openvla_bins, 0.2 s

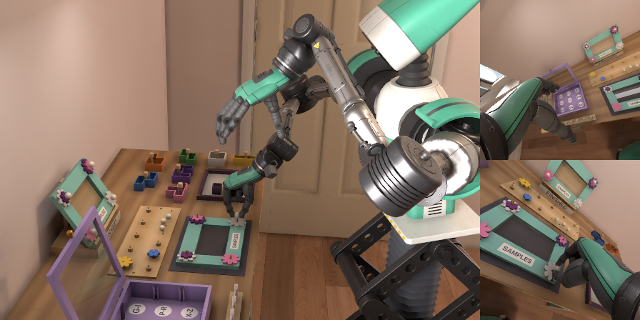R -10 138 1576, -5 91 41, -99 -10 10, 3, tips 15 33 124, 16 56 125, 7 45 62, -10 42 56, -22 42 51. L 23 -51 1164, -3 91 41, 99 -4 15, 96, tips 15 12 123, 21 -106 124, 4 -106 125, -13 -107 122, -28 -104 102. Camera 1617, 2 -91 -41

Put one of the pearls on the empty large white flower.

127 130 129 128 128 128 0 128 128 128 128 128 128 128 128 128 128 128 128 128 128 128 128 128 128 128 128 128 255 128 128 128 128 128 128 128 128 128 128 128 128 128 128 128
